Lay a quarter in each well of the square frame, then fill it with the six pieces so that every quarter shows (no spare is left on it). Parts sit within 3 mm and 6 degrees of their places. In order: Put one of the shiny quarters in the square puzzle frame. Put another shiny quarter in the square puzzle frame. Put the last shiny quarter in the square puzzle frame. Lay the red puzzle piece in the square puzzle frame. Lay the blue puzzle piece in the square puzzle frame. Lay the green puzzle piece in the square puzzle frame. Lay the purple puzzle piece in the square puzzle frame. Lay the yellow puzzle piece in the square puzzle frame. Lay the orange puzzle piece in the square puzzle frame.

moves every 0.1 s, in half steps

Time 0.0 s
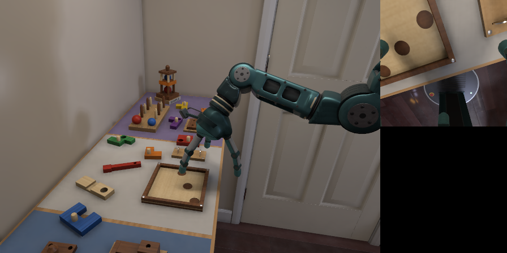C527 R518604400496600503586502550148t500416653i573542653m427542653e594552377

hold
R500494497503498500500t500502501i497498501m503498501
R501484490506492500500t500510503i487492504m513492504
R504476479511484500500t500505500i496498500m504498500
R505472469518474501500i499499499m501499499
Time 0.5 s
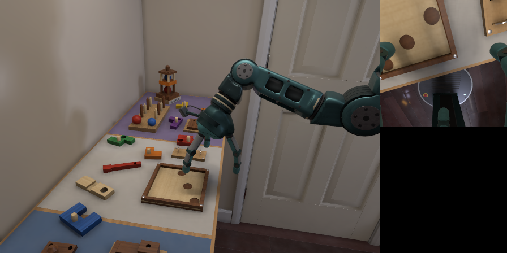C527 R518600397495599510581498558135t500423654i565538654m435538654e594552375

R507472457526466502500t500499498i502501497m498501497
R510472449528460505500t500502499i499500499m501500499
R510474446530458506500t500504499i497498499m503498499
R508476447530458509500t500504501i496497501m504497501
R510478446530456512500t500512502i484491502m516491502
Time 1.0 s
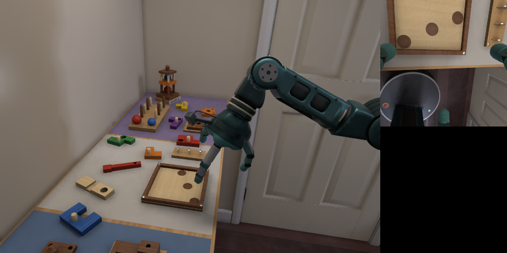C527 R520592384480592532555483582130t500426653i563536653m437536653e602555367

R510478446527456515500t500503500i497498500m503498500
R510478446527456518500t500501499i498499499m502499499
R510478449526456519500t500498498
R511480450523454522500t500502499i499499499m501499499
R511480450521454525500t500505500
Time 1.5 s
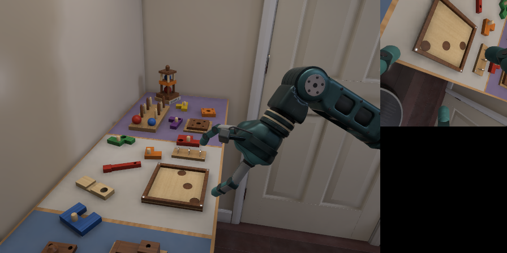C527 R522586370448576538521468592118t500431652i558533653m443533653e617558362

R510480454516460524500t500507500i496498500m504498500
R509482459515464522500t500510501i490494501m510494501
R506488467510470518500t500517501i479488500m521488500
R504492479507480513500t500501500i497499500m503499500
R501496487503488508500t500501499i499499499m501499499
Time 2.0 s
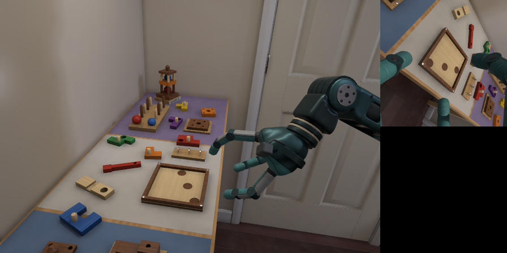C527 R524582361427562529503461592086t500446653i543525653m457525653e629558362

R500498494t500503499i499499499m501499499
Rt500508500i490494500m510494500
Rt500510500i490494500m510494500
Rt500512500i490494500m510494500
Rt500512500i489494500m511494500
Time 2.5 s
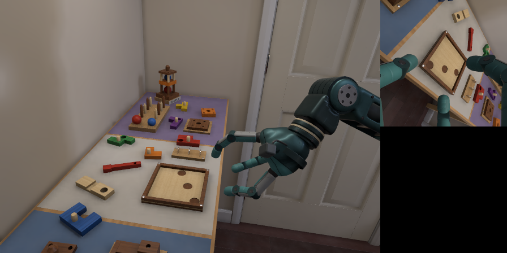C527 R524582360426561527501461592071t500453652i537521653m463521653e630558362

Rt500512500i489494500m511494500 B500500496
Rt500512500i489494500m511494500 B500500484
Rt500512500i495497500m505497500 B500500468
R501500501t500505500i495497500m505497500 B500500453
Rt500505500 B500500442
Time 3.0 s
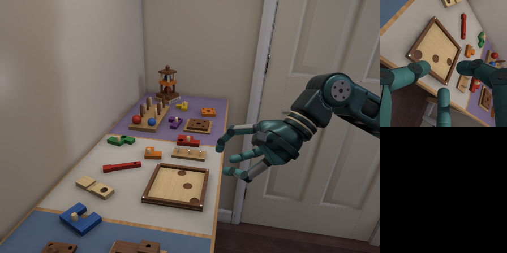C527 R525582373429561535511461591039t500471653i524514653m476514653e631558362

R502500504t500508497i489493495m511493495 B500500434
Rt500518492i478487488m522487488 B500500430
Rt500502499i498499499m502499499 B500500430
Rt500495503i508505504m492505504 B500500433
B500500441
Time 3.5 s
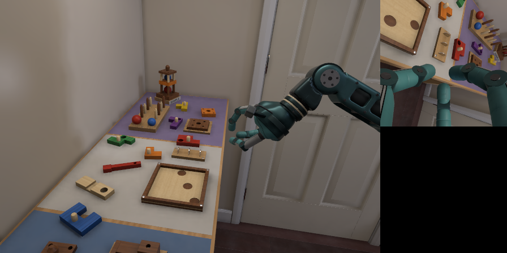C527 R535582402440561552534461585026t500477651i518510651m483510651e634558365

B500500451
R499500499 B500500464
B500500479
B502500493
R498500496 B512500498
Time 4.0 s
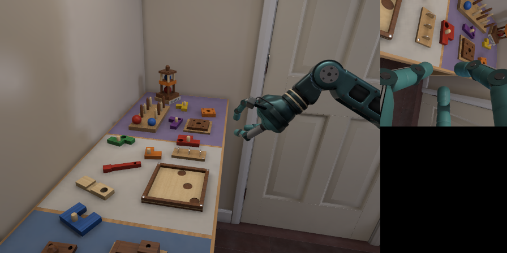C527 R540581412446561557542461582034t500475652i522513652m478513652e635558366

R499500499 B527500495
B542500490
B551499488
B555499487
B553499488
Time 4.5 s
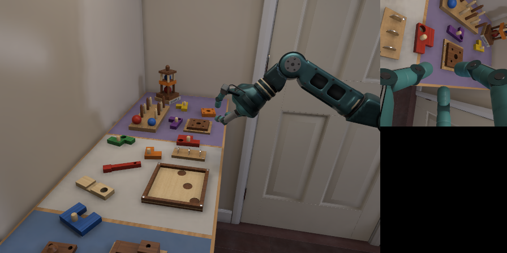C527 R529582434448561559545461580034t500475652i522513652m478513652e623558384

B547500490
B535500492
B520500495
hold
hold
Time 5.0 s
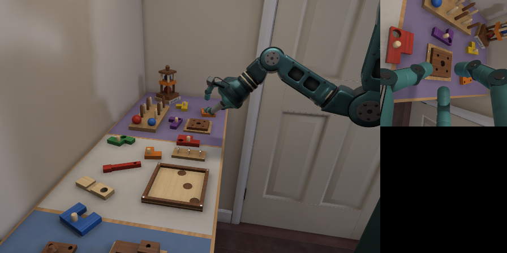C527 R521582450449562560547461579034t500475652i522513652m478513652e614558398

hold
hold
hold
hold
R500508494500494500500
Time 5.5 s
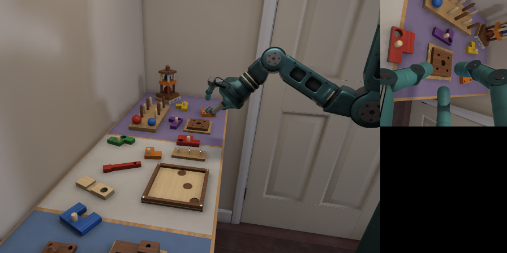C527 R522582450449561560546461579034t500475652i522513652m478513652e615558398

R504512481501486501500
R508520471501476501500
R509528464501470501500
R507536457501462501500
R506542453501456501500
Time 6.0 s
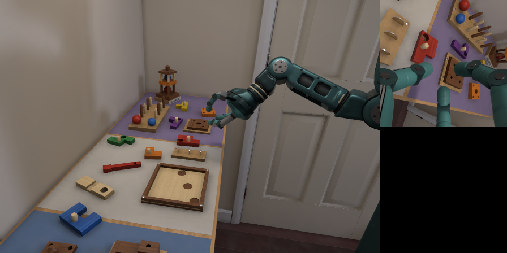C527 R523589440433560545523460589034t500475652i522513652m478513652e620558394

R506544450500454503500
R507544452500456503500
R506538456503460503500
R505532463501466501500
R503526473500476500500
